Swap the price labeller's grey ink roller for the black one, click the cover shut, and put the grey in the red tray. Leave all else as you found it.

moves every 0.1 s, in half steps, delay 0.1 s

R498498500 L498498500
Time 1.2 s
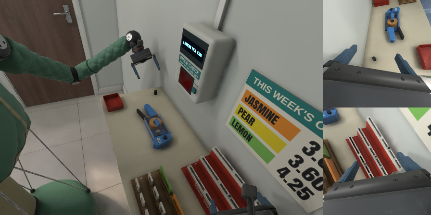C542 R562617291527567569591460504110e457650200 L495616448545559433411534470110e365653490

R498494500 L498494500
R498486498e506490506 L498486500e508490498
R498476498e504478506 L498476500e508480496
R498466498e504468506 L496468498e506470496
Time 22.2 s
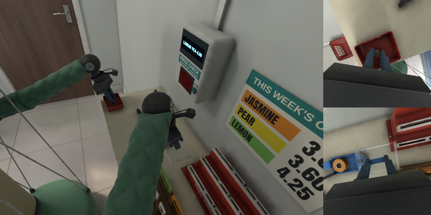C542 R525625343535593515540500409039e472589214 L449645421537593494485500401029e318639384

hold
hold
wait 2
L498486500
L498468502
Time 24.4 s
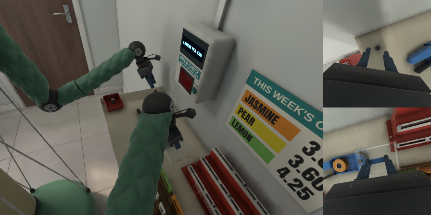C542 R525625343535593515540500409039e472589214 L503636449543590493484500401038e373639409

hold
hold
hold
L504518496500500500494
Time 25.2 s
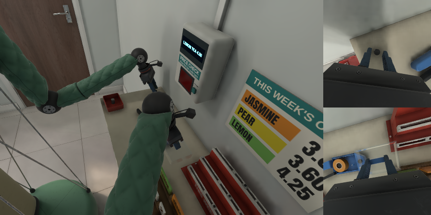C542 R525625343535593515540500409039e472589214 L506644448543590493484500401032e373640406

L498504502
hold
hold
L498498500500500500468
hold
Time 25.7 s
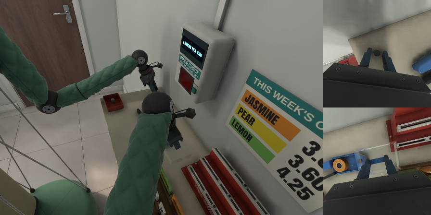C542 R525625343535593515540500409039e472589214 L506646448543590493484500401032e372640407

hold
hold
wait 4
L494488502
L488470504
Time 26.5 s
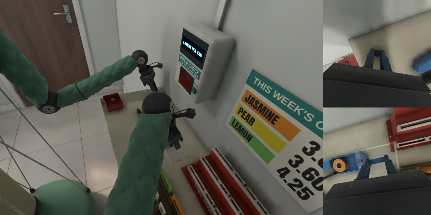C542 R525625343535593515540500409039e472589214 L506646448543590493484500401017e372640407

L484454504
L480446502
L482448484500504500500e512496506
L491458452500508500500e510498496
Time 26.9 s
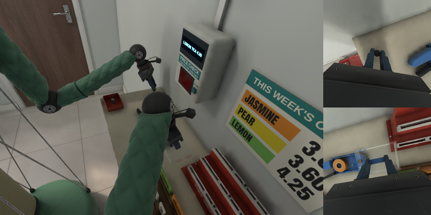C542 R525625343535593515540500409039e472589214 L503637448544590493484500401017e373640407

L499470424500510500500e510500480
L505486404498512500500e510502466
L509494398498512500500e511502462
L511496396500512500500e513502462
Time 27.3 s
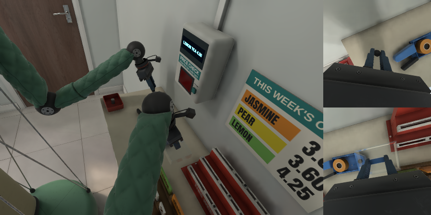C542 R525625343535593515540500409039e472589214 L503631433543590490477500403017e373640403

L512496394500514500500e513500460
L510496394500514500500e513498460
L509496396498514500500e515498462
L509496398498514500500e517498462
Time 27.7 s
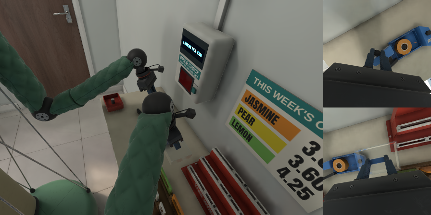C542 R525625343535593515540500409039e472589214 L506631409541590486468500405017e374641394

L511496398500514500500e519498462
L512496394500514500500e519496462
L509500398500512500500e517496462
L507508408498512498500e512496466
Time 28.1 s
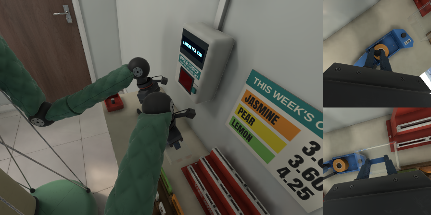C542 R525625343535593515540500409039e472589214 L509630386540590482458500409017e376640385

L505520430498510498500e504498474
L503532464e498498488
L498528490500502500500
L498512500
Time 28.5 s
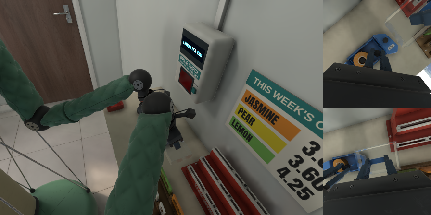C542 R525625343535593515540500409039e472589215 L510635370539590479452500412017e375640380

hold
hold
hold
L496500500
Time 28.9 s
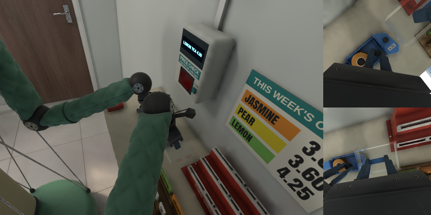C542 R525625343535593515540500409039e472589214 L511637370539590479451500413017e374640380

L496504502
L498506502
L498506502
L498508502
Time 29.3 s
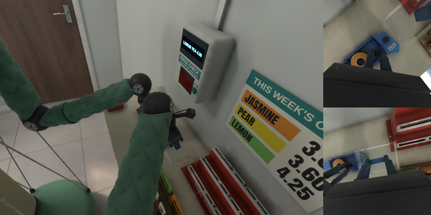C542 R525625343535593515540500409039e472589214 L510638370538590479451500413017e374640380

L498508502
L498506500
L498506500
L496506502
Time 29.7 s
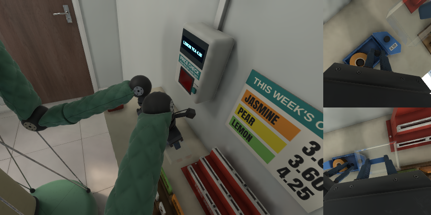C542 R525625343535593515540500409039e472589214 L510641370539590479451500413017e373640379

L496508502
L498508502
L498508502
L498508502
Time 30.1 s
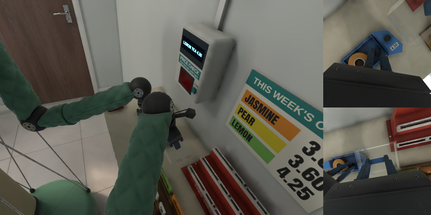C542 R525625343535593515540500409039e472589214 L510643370539590479451500413017e372641379

L498508500
L498504500
hold
L496500502
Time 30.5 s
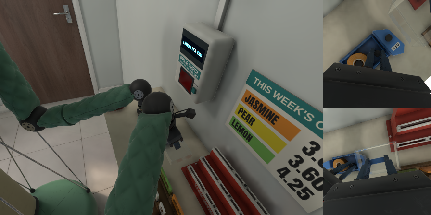C542 R525625343535593515540500409039e472589214 L511645370539590479451501413017e371641379

hold
hold
L498498502500500500500
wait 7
L498498502500500500510
hold
hold
hold
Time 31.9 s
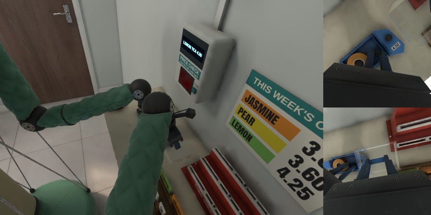C542 R525625343535593515540500409039e472589214 L510645370539590479451500413025e371641379

L498496500
hold
L496492500
L496476502
R496496506 L498456502
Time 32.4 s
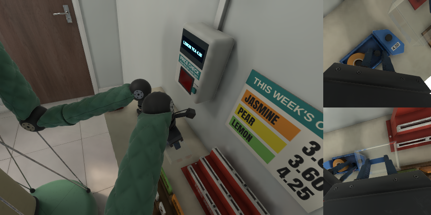C542 R525625343535593515540500409039e472589214 L510644370539590479451501413027e371641379

R488498522 L498440508
R479500544 L496434520e538494513
R469502570 L493446552e534496534
R463502585500502500500 L491460586e525496548
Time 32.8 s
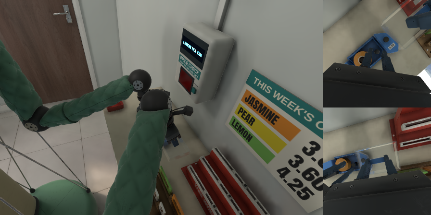C542 R523625347535593515541500409039e473591219 L510633372539590479451501413027e376640379

R459502593 L491470602498502500500e521496552
R457502593 L493474604e523496554
R461506585 L503478598500500500500e529494554
R465512574 L515478590e537490555
